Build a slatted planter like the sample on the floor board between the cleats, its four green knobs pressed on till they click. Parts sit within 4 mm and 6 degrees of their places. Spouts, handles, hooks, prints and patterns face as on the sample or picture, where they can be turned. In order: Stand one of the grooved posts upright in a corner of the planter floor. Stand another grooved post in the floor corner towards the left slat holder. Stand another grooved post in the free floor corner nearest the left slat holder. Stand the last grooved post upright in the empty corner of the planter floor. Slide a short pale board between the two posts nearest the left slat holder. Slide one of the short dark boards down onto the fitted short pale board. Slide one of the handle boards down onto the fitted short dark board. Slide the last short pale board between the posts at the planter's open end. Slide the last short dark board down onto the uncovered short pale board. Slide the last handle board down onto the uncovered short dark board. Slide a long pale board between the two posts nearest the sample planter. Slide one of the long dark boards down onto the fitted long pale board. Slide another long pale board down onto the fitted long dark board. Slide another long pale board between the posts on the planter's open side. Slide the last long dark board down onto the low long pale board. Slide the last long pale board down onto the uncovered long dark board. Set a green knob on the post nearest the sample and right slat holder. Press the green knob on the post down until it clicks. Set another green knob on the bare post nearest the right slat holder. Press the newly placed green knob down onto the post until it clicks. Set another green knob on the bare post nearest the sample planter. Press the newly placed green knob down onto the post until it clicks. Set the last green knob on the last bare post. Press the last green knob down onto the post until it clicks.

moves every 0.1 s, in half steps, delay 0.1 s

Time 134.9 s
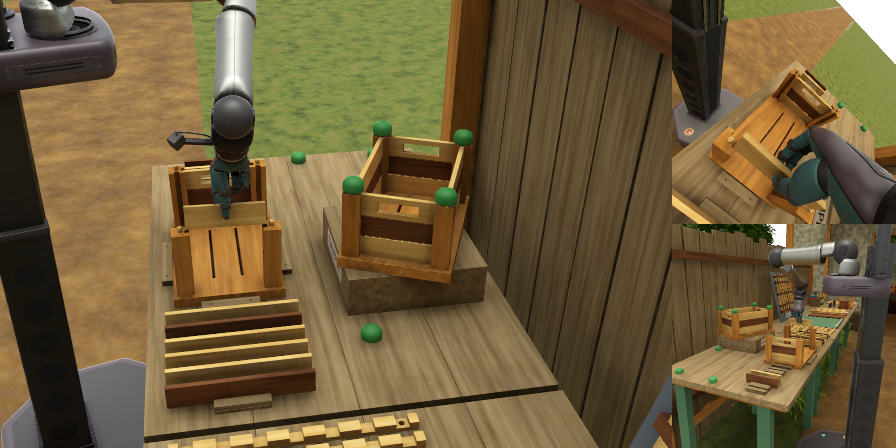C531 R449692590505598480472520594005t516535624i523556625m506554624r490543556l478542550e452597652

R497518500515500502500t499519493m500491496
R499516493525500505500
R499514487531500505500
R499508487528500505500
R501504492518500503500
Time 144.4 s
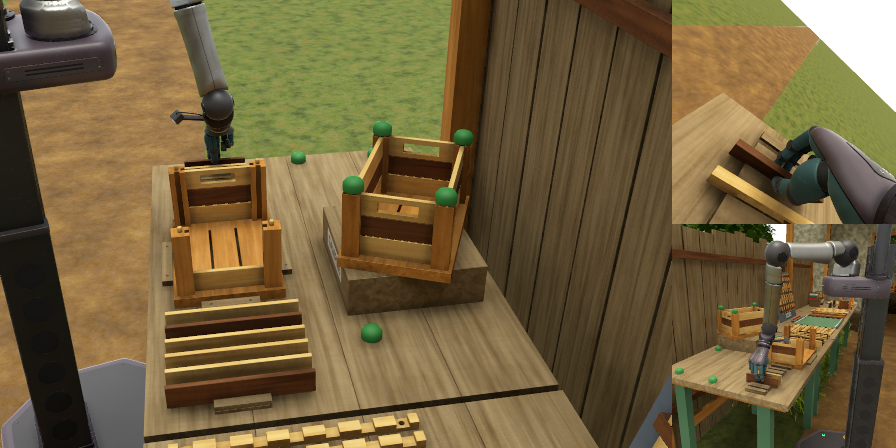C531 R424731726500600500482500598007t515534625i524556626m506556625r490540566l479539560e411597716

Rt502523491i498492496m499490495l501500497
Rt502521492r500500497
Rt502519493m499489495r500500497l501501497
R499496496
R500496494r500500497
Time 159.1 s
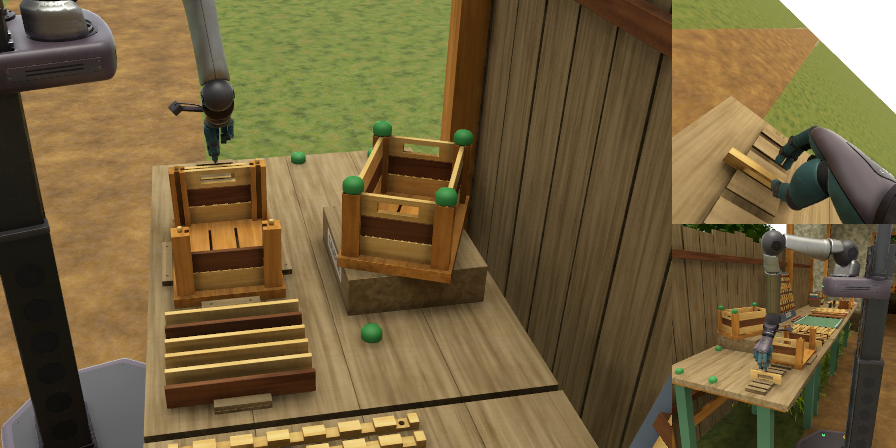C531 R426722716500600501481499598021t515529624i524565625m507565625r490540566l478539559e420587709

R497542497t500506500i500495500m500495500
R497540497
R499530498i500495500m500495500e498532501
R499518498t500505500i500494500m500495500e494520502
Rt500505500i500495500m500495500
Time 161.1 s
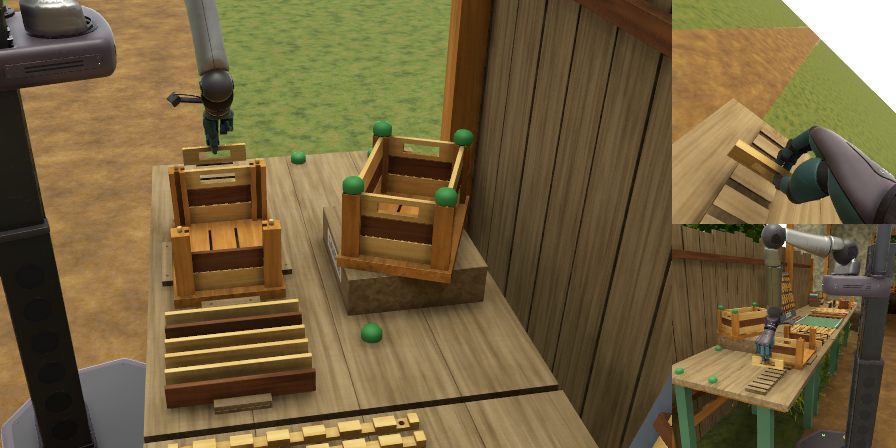C531 R427709708501600499482501598005t515537624i524557625m507557625r490541558l478541553e420573707

R518394399494500500500
R518400394494500500500t503519493r499501499
R519408391494500500500
R520420387494502500500
R522432382493502501500
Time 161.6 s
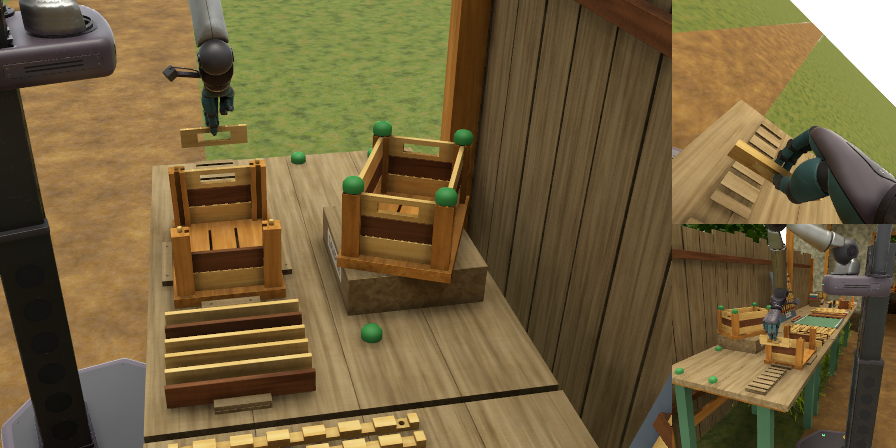C531 R431689687502600495482505598005t515537624i524557625m507557625r490542556l478542551e423557699

R522446377493500501500e529476454
R523458371493500501500e537492451
R523472365494500500500e547508448
R525484361494500500500
R525494356494500500500
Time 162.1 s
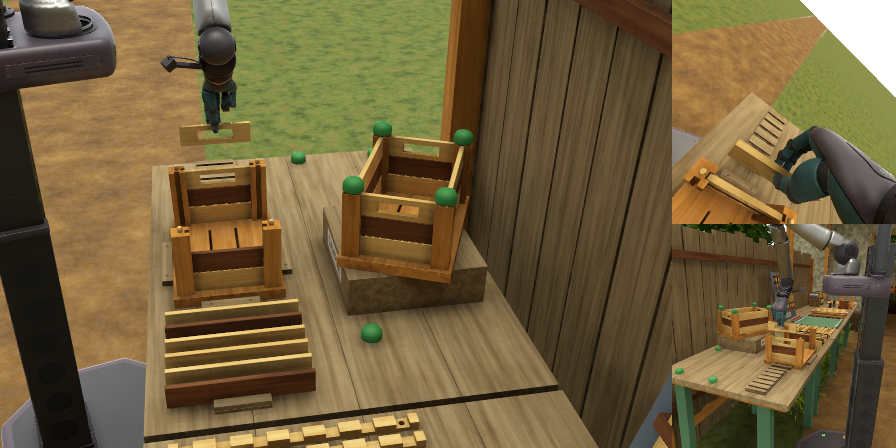C531 R436679662502600491482509598005t515537624i524557625m507557625r489543556l478542551e431556688

R527498354493500498500
R525502353
R525506356493500498500e558544420
R525510356e555550414
R527512357493500498500
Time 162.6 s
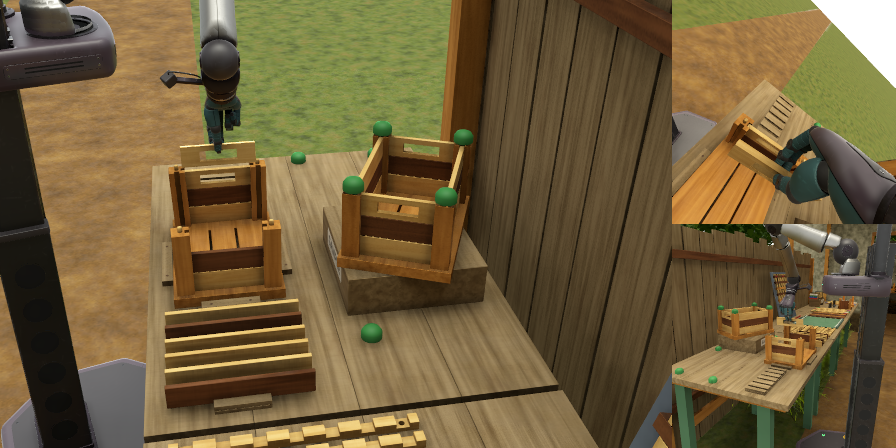C531 R441679632502599487482513598005t515537624i524557625m507557625r489543556l478542551e444563671

R527516357493500498500
R525518359493502498500
R522520364494502500500
R521520375494500500500
R517516398494500500500
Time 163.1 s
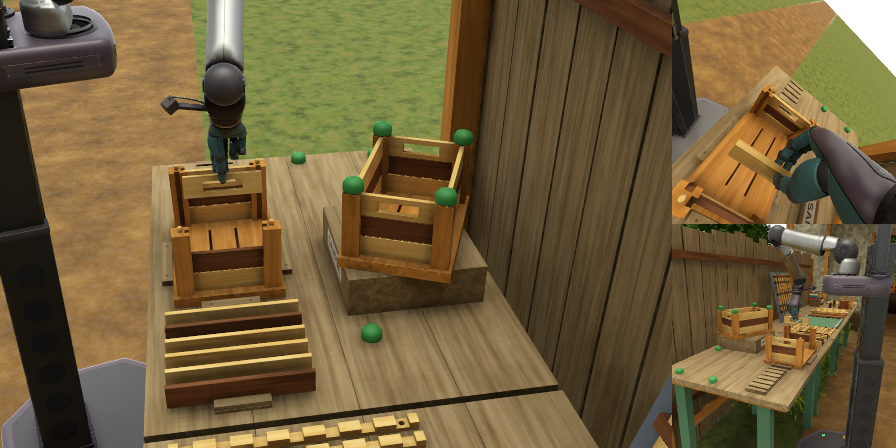C531 R447683603503599484483517597005t515537624i524557625m507557625r489543556l478542551e451573651

R512510426
R506506455
hold
R499500493499500498500
hold
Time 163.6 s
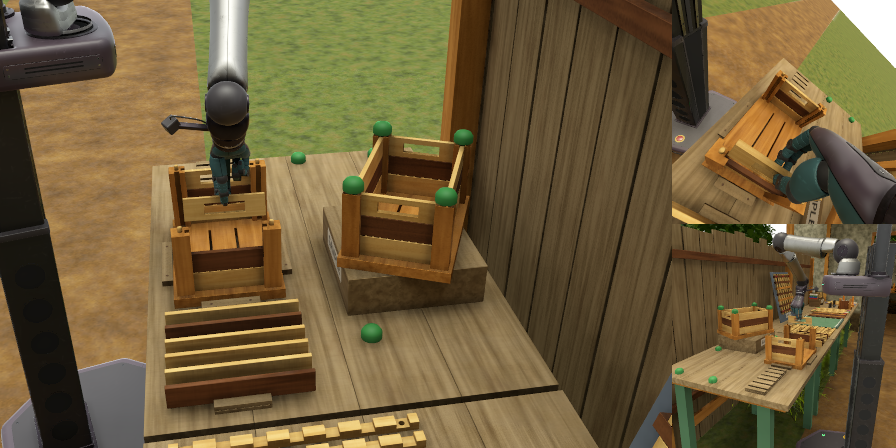C531 R449685591503598482483519597005t515537624i524557625m507557625r489543556l478542551e452577644

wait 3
R497500503
hold
R495502504
R497500503
hold
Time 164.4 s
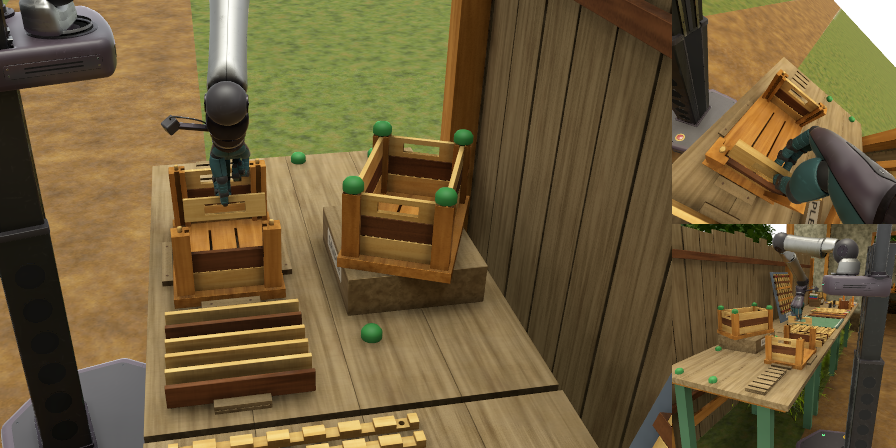C531 R449685591503598481483519597005t515537624i524557625m507557625r489543556l478542551e452577644

hold
R499504498
R497508497502502499500
R498516494
R498520494504504499500
R497524497
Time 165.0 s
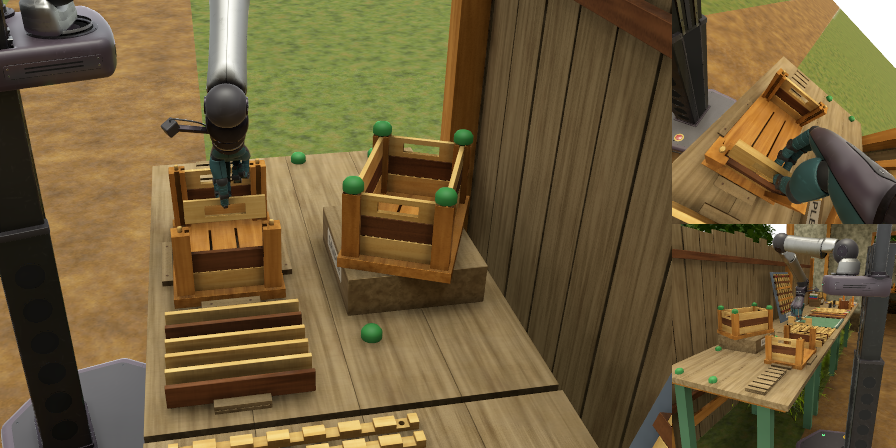C531 R449687591504598482484519597005t515537624i524557625m507557625r489543556l478542551e453578642

R497522503
R497520505502500499500
R497518505503500500500
R499518498514500501500
R499516490525500505500t503520492r500501500
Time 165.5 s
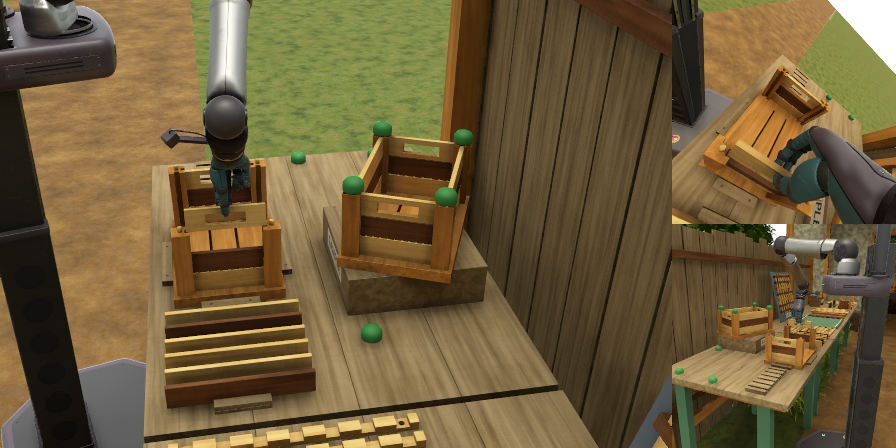C531 R449691591503599484485516598005t515537624i524557625m507557625r489543556l478542551e453581640

R500514484531500505500
R500510484528500505500
R498506491518500503500
hold
hold
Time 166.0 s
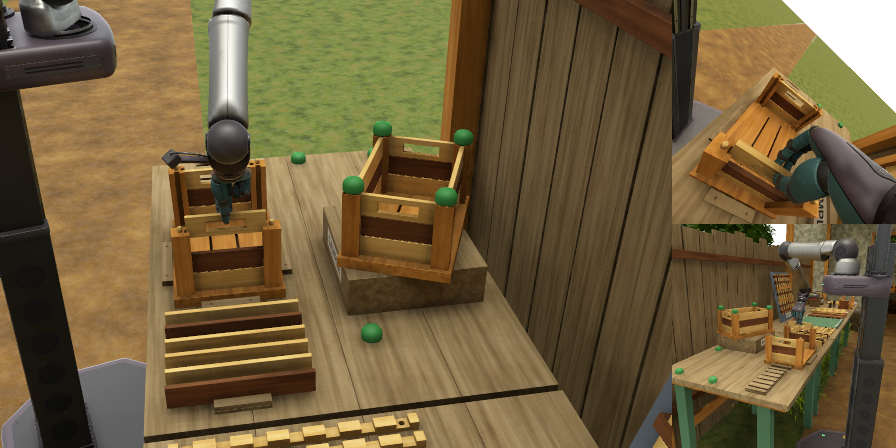C531 R450694589500600501485499599005t515537624i524557625m507557625r490543556l478542551e452586628

hold
hold
R498504501
R498512501502500499500
R498526501
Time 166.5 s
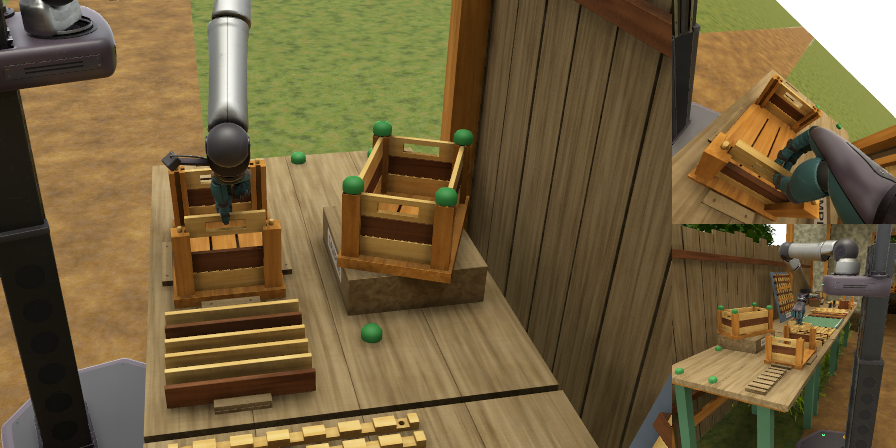C531 R449694589500600502485498599005t515537624i524557625m507557625r490543556l478542551e452587628

R497536500
R497542500
R496542501
R497532500
R496522501t503515495i499493498m499493497
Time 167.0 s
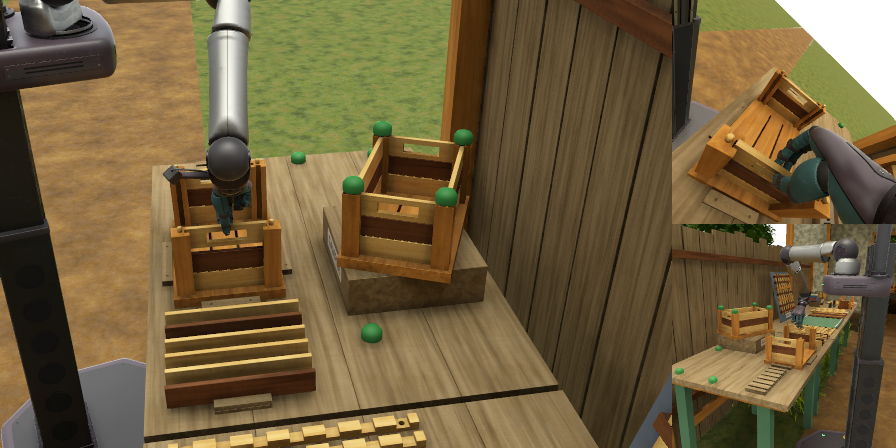C531 R449702589501600502485498599005t515537624i524557625m507557625r490543556l478542551e452593625

Rt501505498i500498499m499498499
Rt500499500i500501500m500501500
R498504501t500497500i500503500m500503500
Rt500497500i500504500m501504500
R497500500
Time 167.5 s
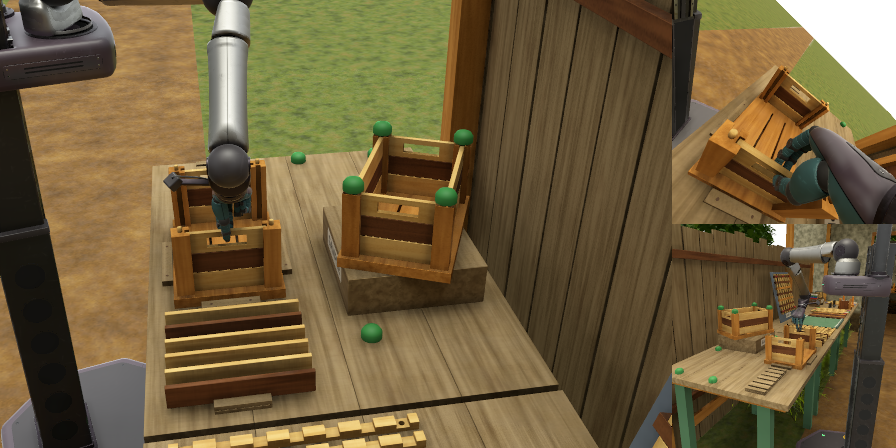C531 R449704589501600502485498599010t515535624i524559625m507559625r490543556l478542551e452594625

Rt500498500r500499501l500500501
Rm499500500r500498503l501498503
Rt500499500m499500500r500499503l501497504
Rr500498506l500499504
Rr500500504l500499502
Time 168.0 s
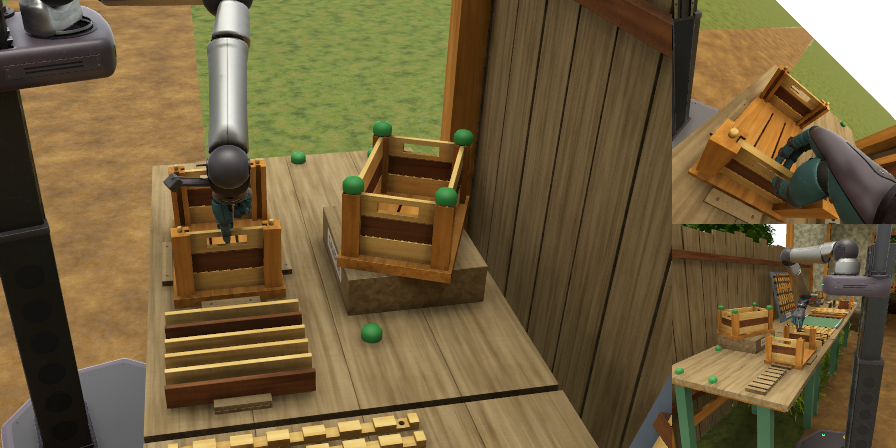C531 R449704589501600502485498599014t515533624i524561625m507562625r490542559l478539554e452594625

Rr500500504l500500502
Rr500500502l501500502
Rr500500502
Rr500500502l501500502
R498494501t500496500i499503500m500503500r500500502
R498484501l500500502
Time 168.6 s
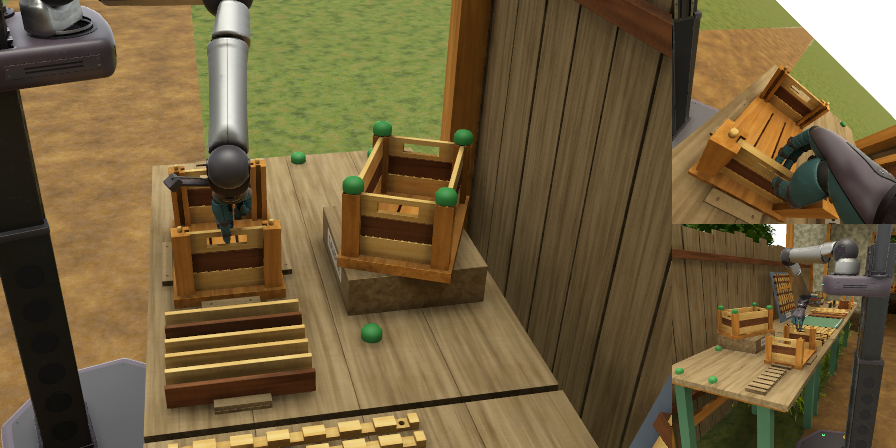C531 R449704589501600502485498599015t515532624i524562625m507562625r490541565l479539558e452594625

R499470498500504500500r500499501l500500501
R499458496500512500500
R499454490500522500500
R500462484500534500500
R501472480500544500500e496478477
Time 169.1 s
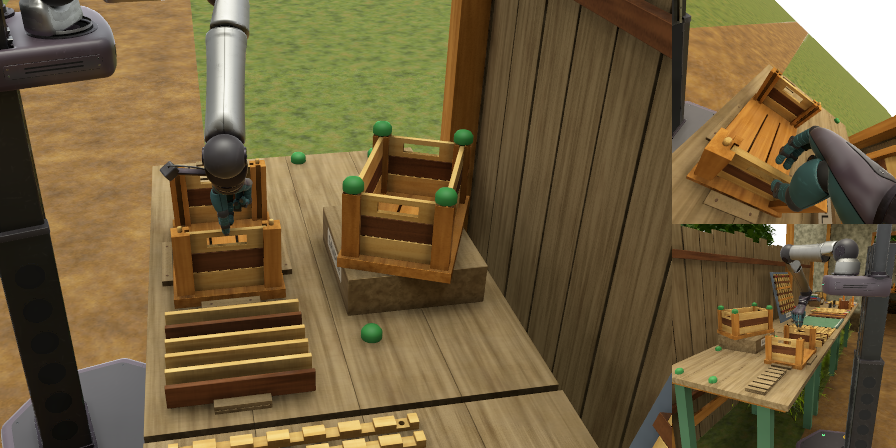C531 R450697588501600502495498600021t515529624i523564625m507565625r490540566l478539559e452588624

R502478477500550500500
R503480476500550500500
R500482476500550500500
R500484476502550499500
R502486475502552499500
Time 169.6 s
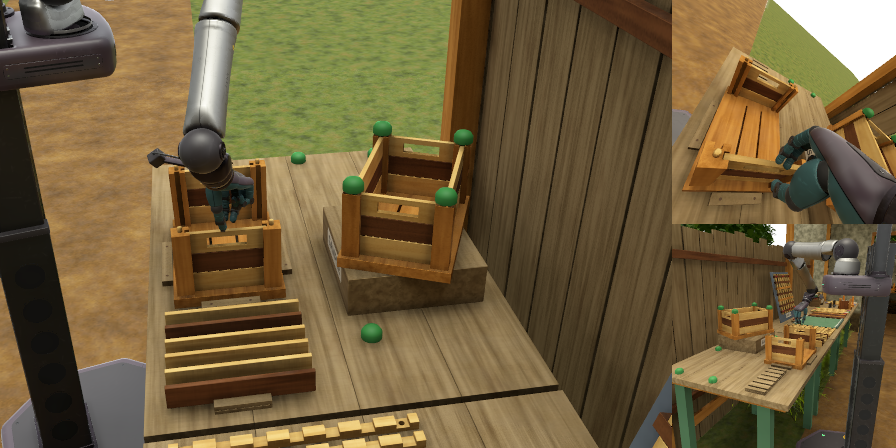C531 R450693583501600502530498595021t515529624i523564625m507565625r490540566l478539559e450584619

R503488473500552500500
R503490473500552500500
R502492472500550500500
R502494472500550500500
R502498472500550500500
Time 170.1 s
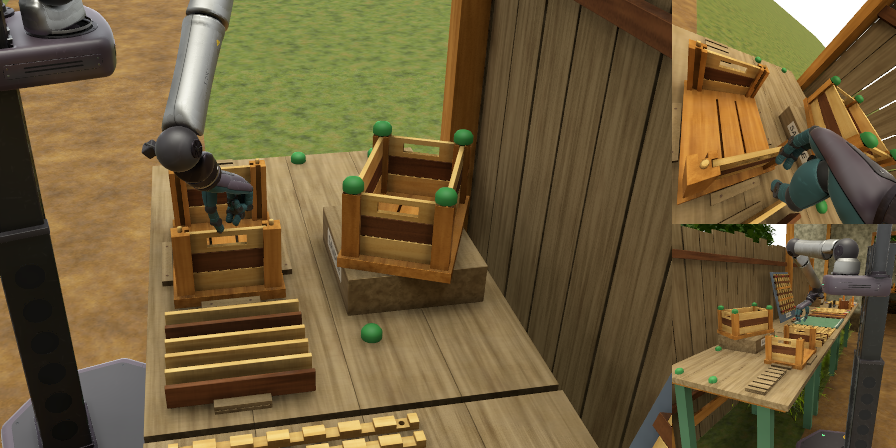C531 R452691577502600502562497579021t515529624i523564625m507565625r490540566l478539559e449580613

R502500472500552500500
R500500473500552500500
R502502475500552500500
R502506477500550500500
R501512480500550500500
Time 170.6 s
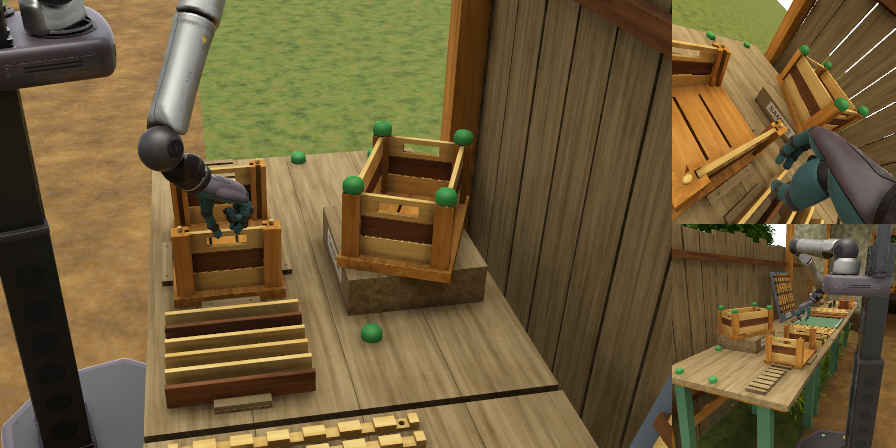C531 R452692572502600502586497551021t515529624i523564625m507565625r490540566l478539559e447577610

R500516484500550500500e500500500
R499520487500550500500
R499522490498550501500
R499526493498550501500
R499528493500552500500
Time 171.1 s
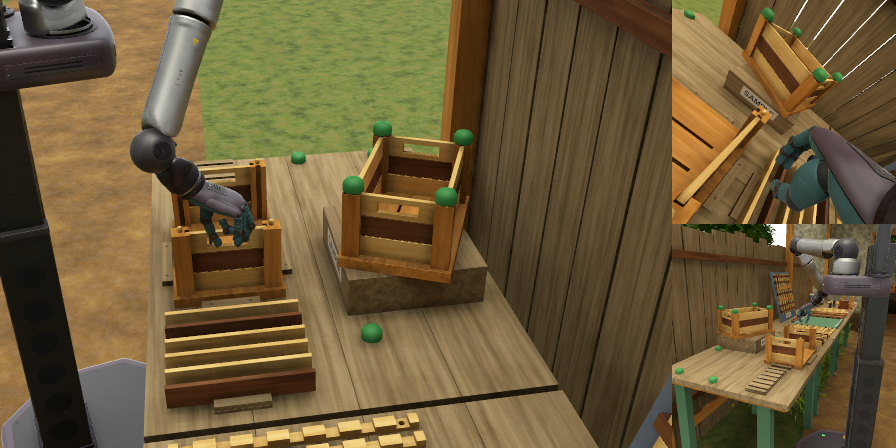C531 R453696569502600501598498518021t515529624i523564625m507565625r490540566l478539559e447577610

R499528493500552500500
R498528494500552500500
R498528494500550500500
R498528494500550500500
R499528493500550500500
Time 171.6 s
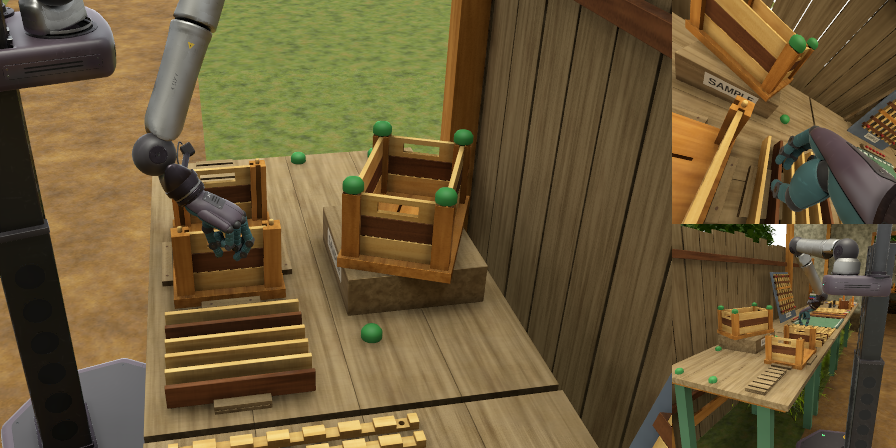C531 R453702567502600501598498482021t515529624i523564625m507565625r490540566l478539559e447578610

R499528493498552501500
R499528493498552501500
R500528494498552501500e511516528
R499526493500550500500e511518528
R500528494500550500500e512520532
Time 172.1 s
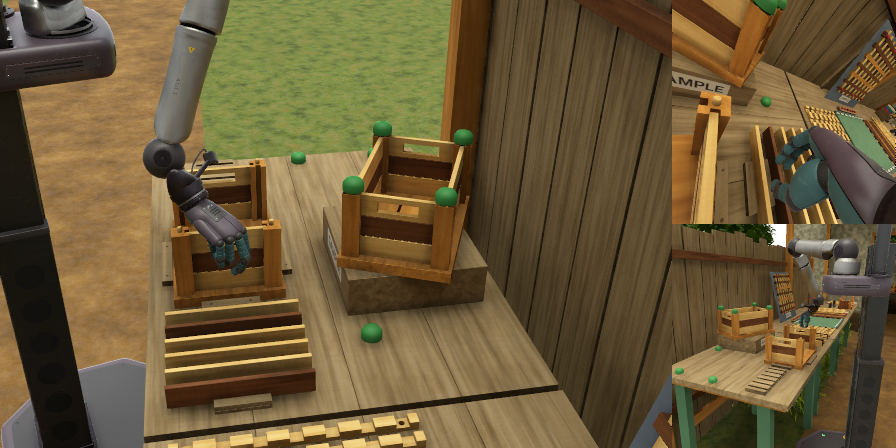C531 R454708565501600500585499448021t515529624i523564625m507565625r490540566l478539559e449581614

R499528493500550500500e510520526
R499528493500550500500
R498528494500550500500
R498528494500552500500
R500528494498552501500
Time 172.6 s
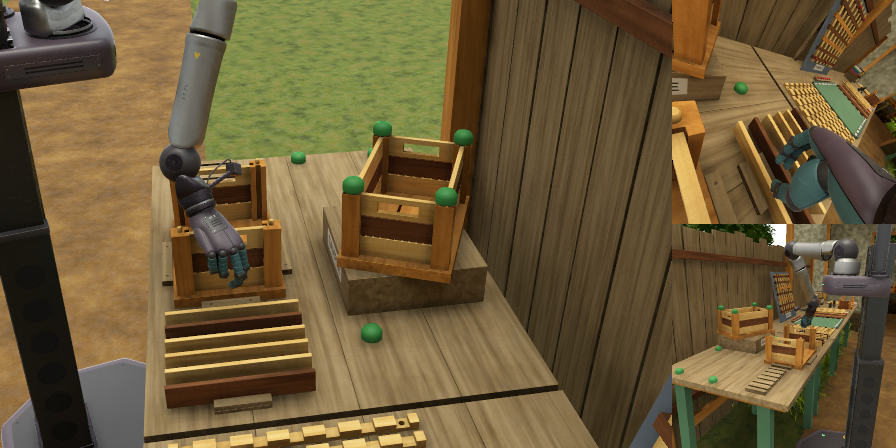C531 R454714564501600500562499421021t515529624i523564625m507565625r490540566l478539559e451585619

R500528494498552501500
R500528494500550500500
R499526493500548500500
R498524491500544500500
R499520496500536500500
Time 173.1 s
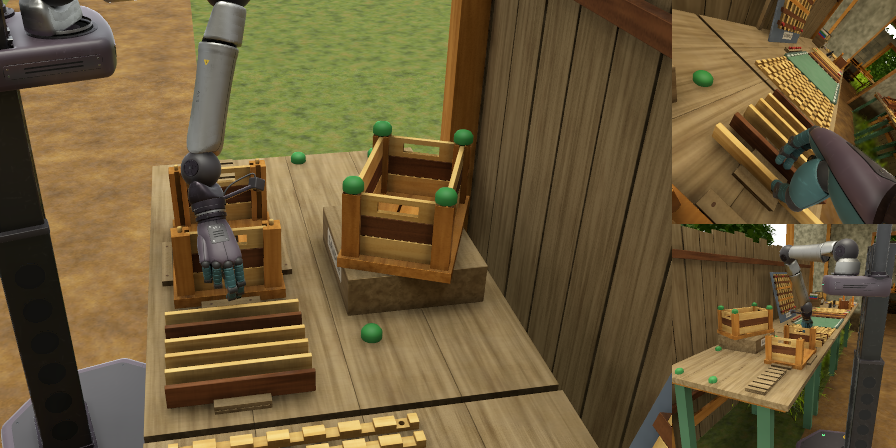C531 R454720562501600500531500405021t515529624i523564625m507565625r490540566l478539559e453592628

R499514498500526500500
R499508498500516500500
hold
hold
R497498500500502500500
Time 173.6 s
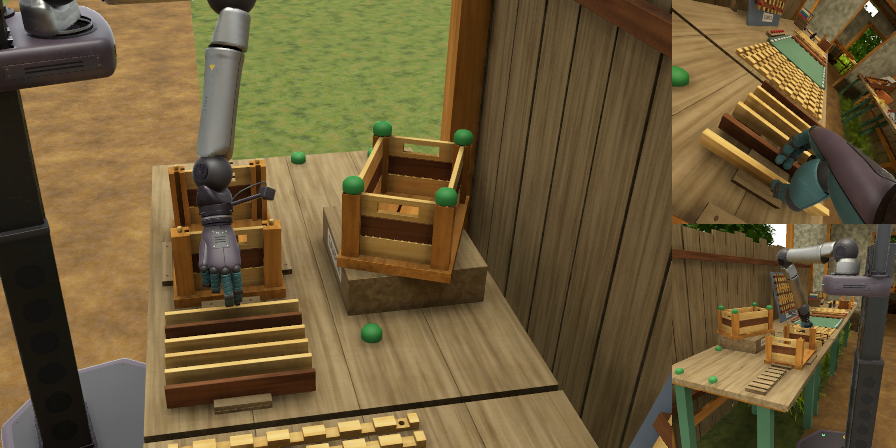C531 R454722562501600500519500402021t515529624i523564625m507565625r490540566l478539559e453595632

hold
hold
R497510500
R497522500498500501500
R497536500
R497542500t500505500i500496500m500495500
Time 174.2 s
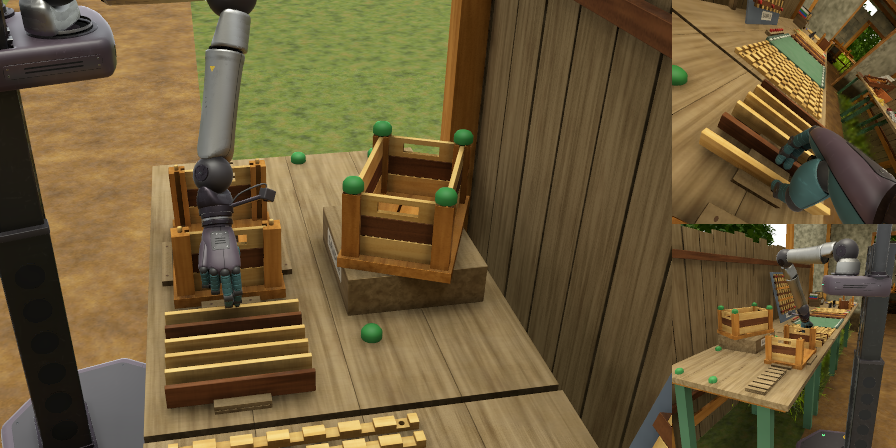C531 R454724562500600500518500402021t515529624i523564625m507565625r490540566l478539559e453599634

R497540500
R497532500i500495500
Rt500504500i500495500m500495500
Rt500503500i500495500m500495500
Rt500503500i500495500m500495500
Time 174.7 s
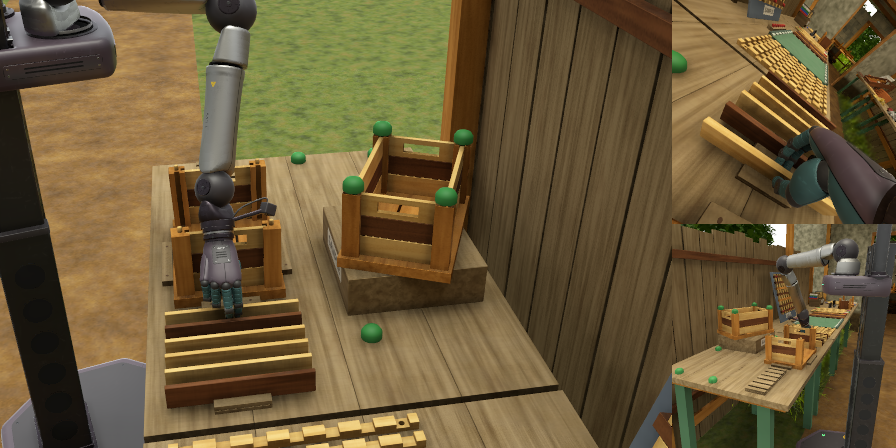C531 R454731562500600499518499402009t515534624i523558625m507558625r490540566l478539559e452605634

Rt500499500m499500500
Rt501507498i500497499m499497499r500500499
Rt502515495i499495497m499494497r500500497l501500497
Rt502521492i498492496m500491495
Rt502519493r500500497
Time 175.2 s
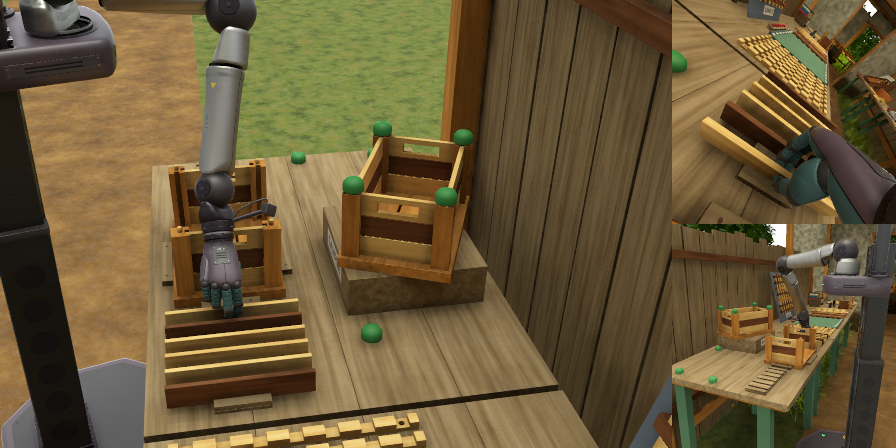C531 R454731562500600499518499402006t515536624i524556625m506556625r490540564l479539558e452605634

R497492500i498490496m500491495r500500497l501500498
R497480500l501500498
R497454500500498500500r500500497l500500498
R498426501503494500500i498491497r500500497l500500498
R500398500503486500500
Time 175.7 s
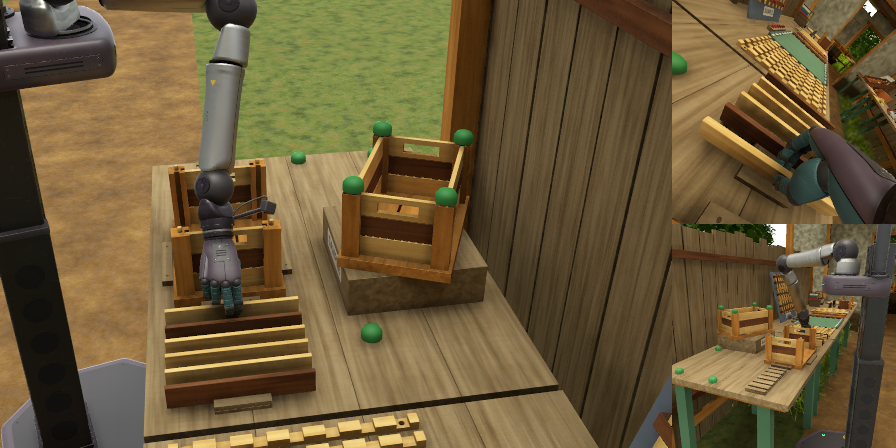C531 R454727562500600499519499402005t515536624i524556625m507556625r490540560l479539555e453599633

R499380498503478503500m498491496r500501497l500501498
R497372500503468503500e486356457
R497370500504460505500
R498370501504454505500r500501499l500501499
R500372503504450505500
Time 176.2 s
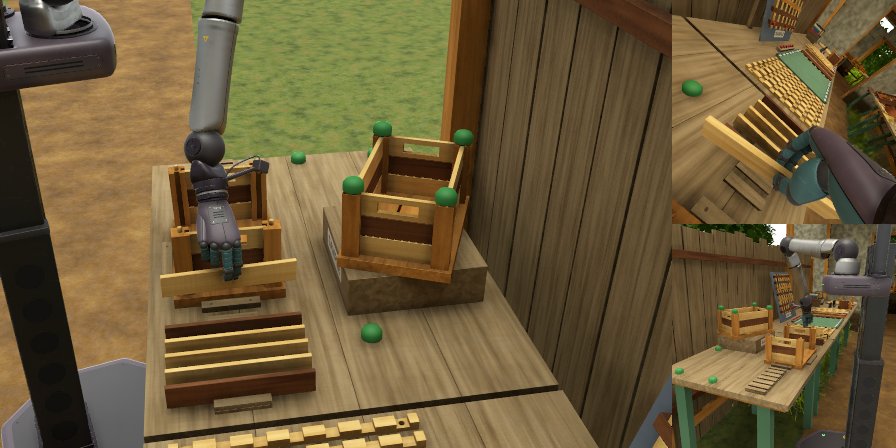C531 R454703562498600501537502407005t515536624i523556625m506556625r490541557l479540552e450570624

R501380510504450505500
R503390521505448506500r499501499l500501499
R505408539505450506500
R508422552505448506500
R511442570504450505500
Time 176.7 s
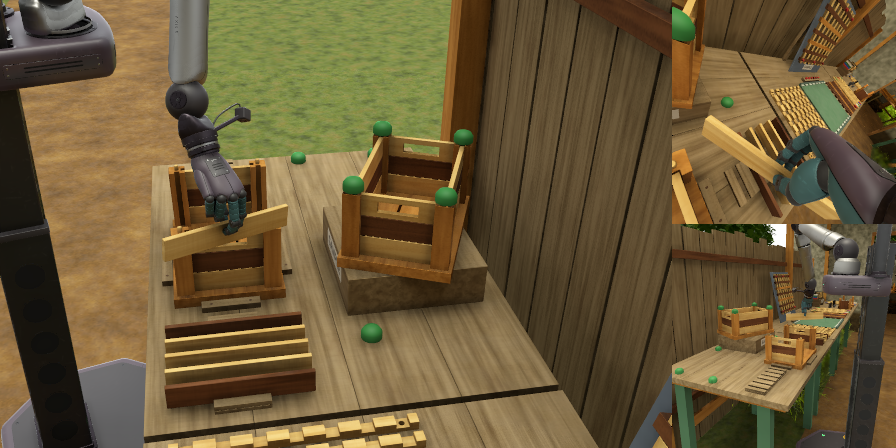C531 R455681566493600502567506426005t515536624i523556625m506556625r490542556l478542551e437545616

R515458587504450505500
R519474603504450505500
R522486616505448506500
R523496623505448506500
R523502626505450506500
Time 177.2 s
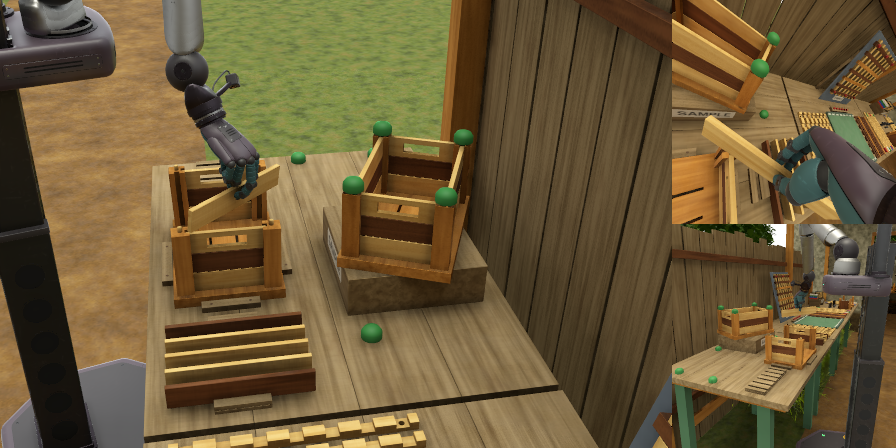C531 R459674585488599501589511455005t515536624i523556625m506556625r490542556l478542551e432536621

R524510625505450506500t501518493i498490496r500501500
R522518622504450505500
R520528620504450505500
R520536618504450505500e527528540
R520542610505452506500e529534536
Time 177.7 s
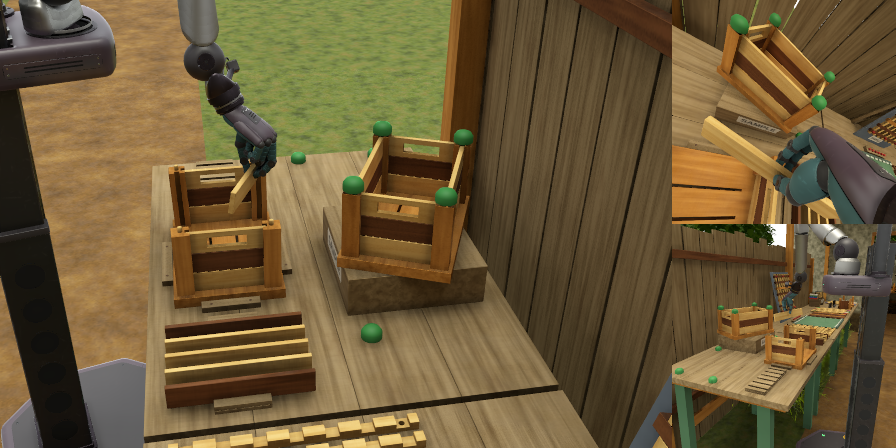C531 R464677610484599499598516489005t515536624i523556625m506556625r490543556l478542551e435537629

R517544599504456505500e529538530
R513540579504464505500e526534520
R508532557503474503500e519528513
R505520536501484502500
hold
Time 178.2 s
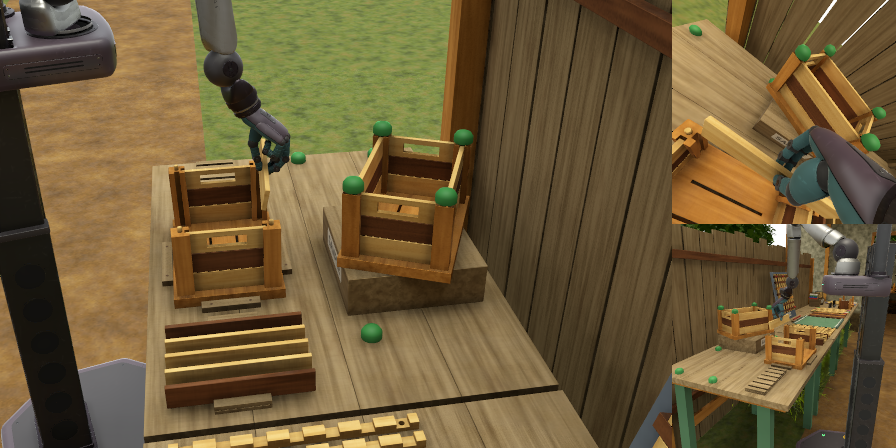C531 R467686627481598497597519516005t515536624i523556625m506556625r490543556l478542551e440544634

hold
hold
hold
R496502498502498499500
R495506497t500518493i499490496
R492512497503496497500
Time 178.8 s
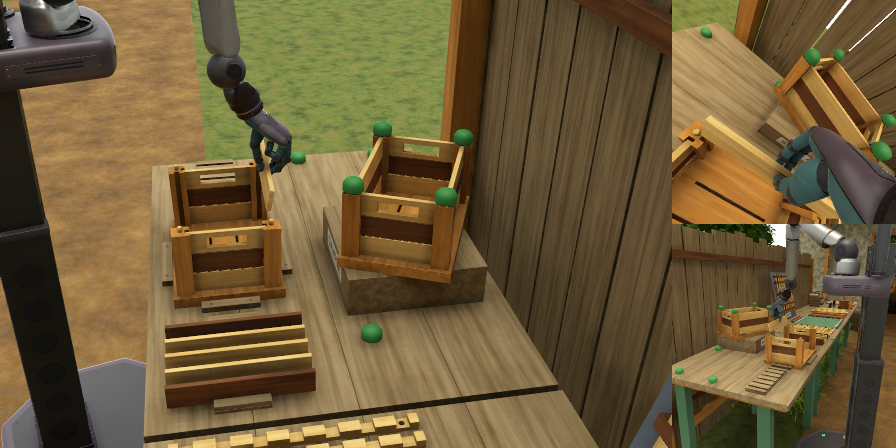C531 R467687628482598497597519518005t515536624i523556625m506556625r490543556l478542551e440545634

R492516497503496497500
R495518497503496497500
R500518497
R503520500
R504520502502500496500
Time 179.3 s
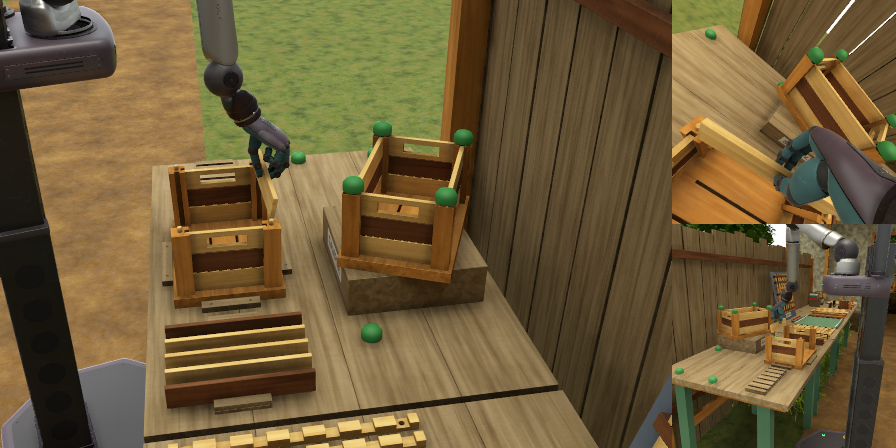C531 R467690628483599498596517521005t514536624i524556625m506556625r490543556l478542551e442549632

R497518503504500486500
R489518499505500475500
R482516497506500471500
R480516496505500472500
R488512495504500480500
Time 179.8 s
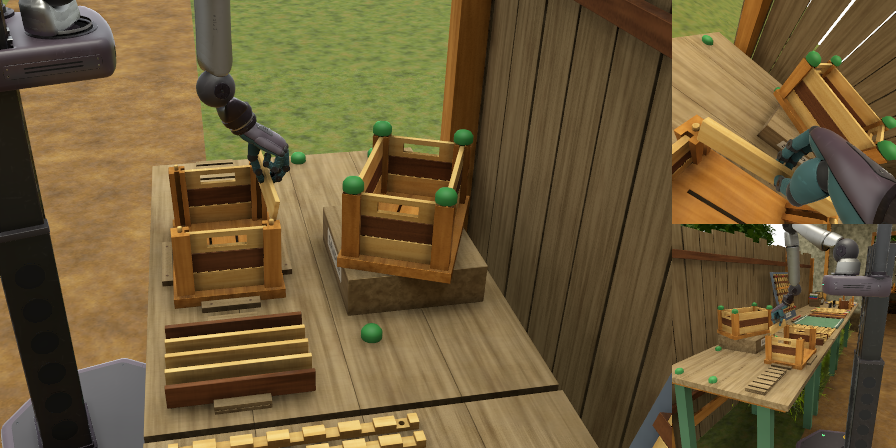C531 R467693628495600501598504521005t513536623i524555625m506556625r490543556l478542551e446555634

Rt503518494
R495508497
hold
hold
R496502498
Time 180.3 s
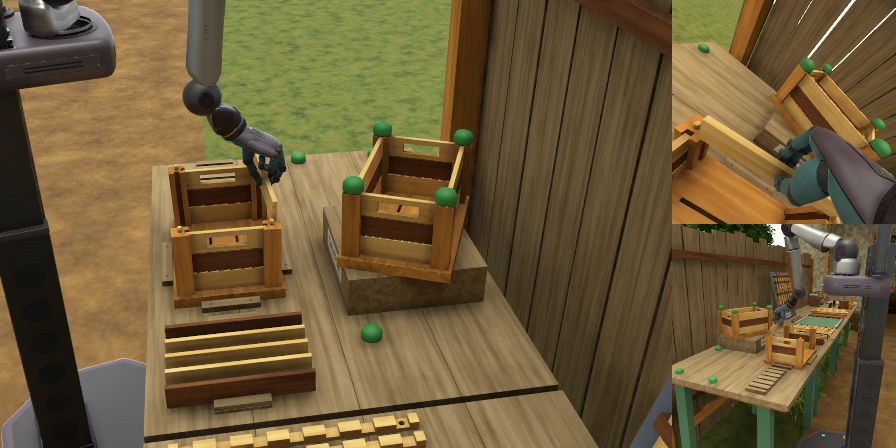C531 R466694628502600502598497521005t513536624i524555625m506556625r490543556l478542551e447557633

R496498498t504518493
R496494498
R496492498
R496492498
hold
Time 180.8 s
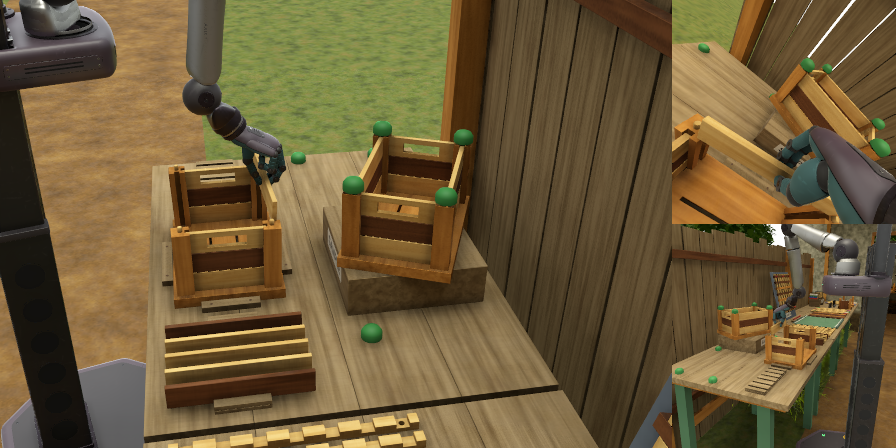C531 R466693628502600502598498521005t513536624i524555625m506556625r490543556l478542551e446556633

R497496500
Rt505519493m500491496
hold
hold
R497494500498502504500
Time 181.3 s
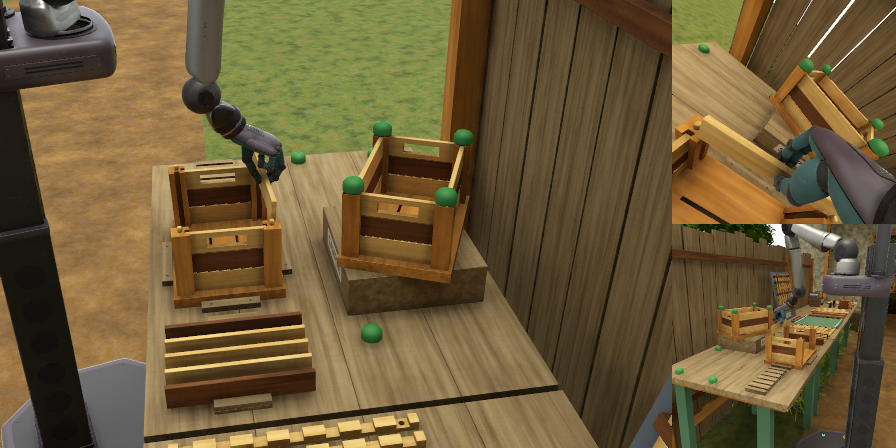C531 R466692628502600502598498521005t514536624i524555625m506556625r490543556l478542551e446556633

R498490501497504508500
R500486503495508515500
R501486504493510519500
R503492503495508518500
R504500502
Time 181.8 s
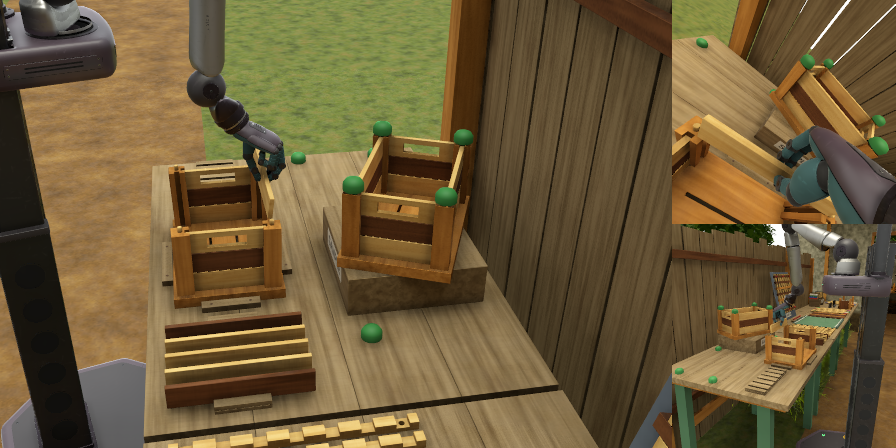C531 R466691628493600499598507517005t514536624i524555625m506556625r490543556l478542551e444551636

R506510500i497490496
R506514500
R506518500
R503518500500500497500
R494518500502500485500
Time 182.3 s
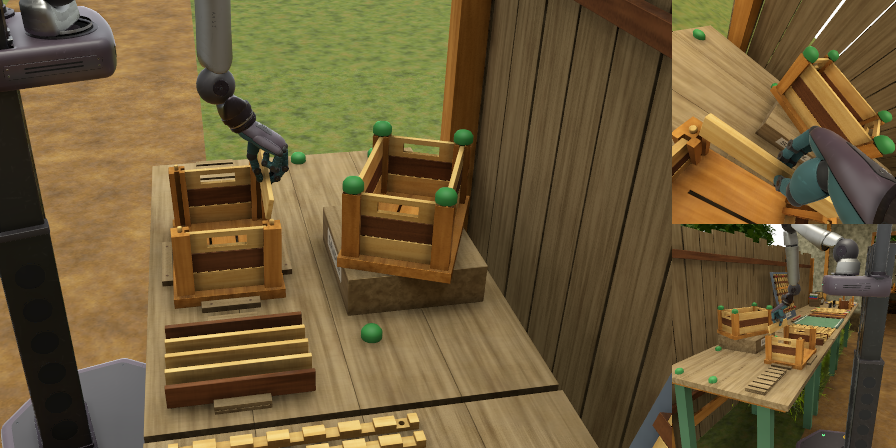C531 R467693628490599499598510516005t514536624i523556625m506556625r490543556l478542551e445553636

R487514498505500472500t505519493
R483516496505500469500
R483516496505500475500
R489514496504500483500
R493510498
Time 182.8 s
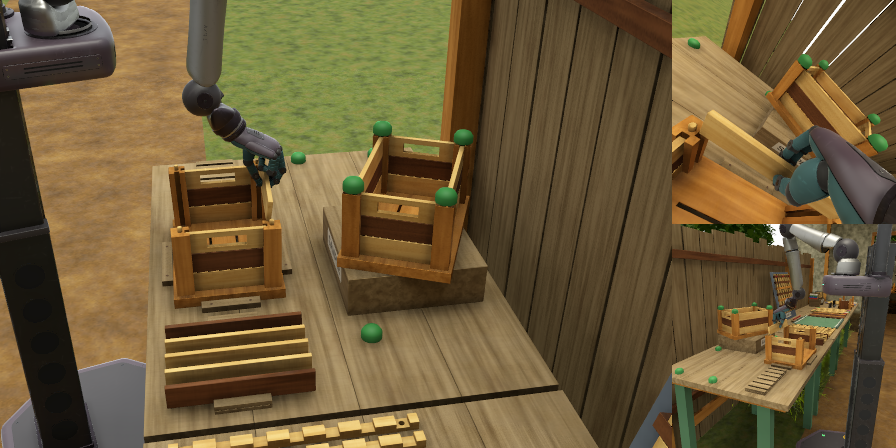C531 R466695628506600501599494516005t515536624i522556625m506556625r490543556l478542551e448561635

hold
hold
hold
R497502500
R497498500
R497494500t502518493
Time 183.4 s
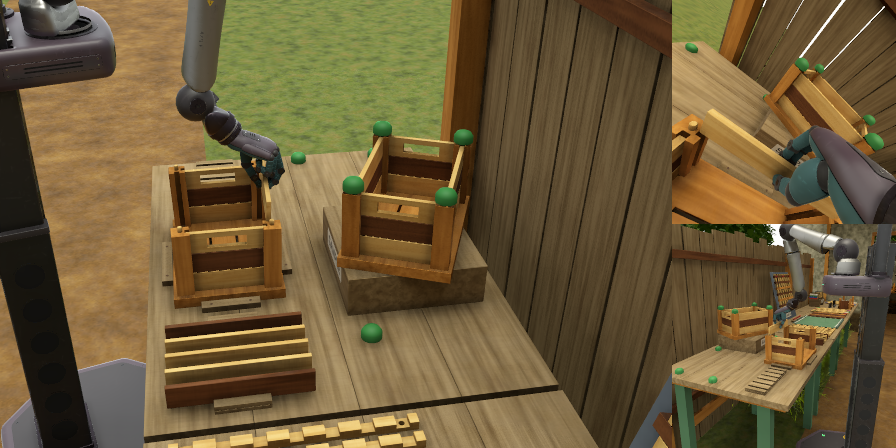C531 R466695628508600502598491516005t516536624i522556625m506556625r490543556l478542551e448561635

R497492500
R497492500
hold
hold
hold
